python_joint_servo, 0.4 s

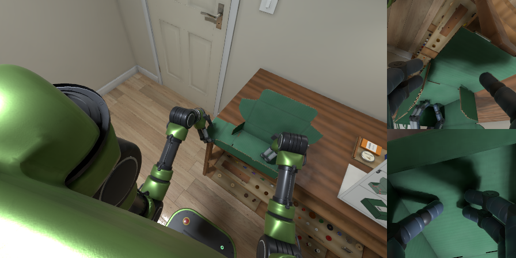R joints -17 10 103 -9 -76 -151, 562 -67 819, -1 17 -98, -99 16 3, 23, tips 0 -18 143, 12 24 144, -12 20 146. L joints 10 -8 124 14 -69 -154, 496 203 850, 21 -46 -86, 91 41 1, 69, tips 0 44 145, 12 -42 147, -12 -43 147. Torso joints 558. Base. Head 33 57. Camera 87 38 1550, 46 29 -84, 54 -84 0
right.servo_j([-0.294, 0.181, 1.802, -0.162, -1.321, -2.630])
right.gripper.move(0.023)
right.move_thumb(0.000, -0.018, 0.143)
right.move_index(0.012, 0.024, 0.144)
right.move_middle(-0.012, 0.020, 0.146)
left.servo_j([0.180, -0.134, 2.167, 0.236, -1.211, -2.689])
left.gripper.move(0.069)
left.move_thumb(0.000, 0.044, 0.145)
left.move_index(0.012, -0.042, 0.147)
left.move_middle(-0.012, -0.043, 0.147)
torso.move(0.558)
base.move(0.000, 0.000, 0.000)
head.move(0.570, 0.997)

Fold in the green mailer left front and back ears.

right.servo_j([-0.293, 0.170, 1.775, -0.156, -1.293, -2.623])
right.gripper.move(0.022)
right.move_thumb(0.000, -0.019, 0.144)
right.move_index(0.012, 0.021, 0.146)
left.servo_j([0.063, -0.050, 2.083, 0.173, -1.203, -2.598])
left.gripper.move(0.070)
left.move_index(0.012, -0.043, 0.147)
torso.move(0.557)
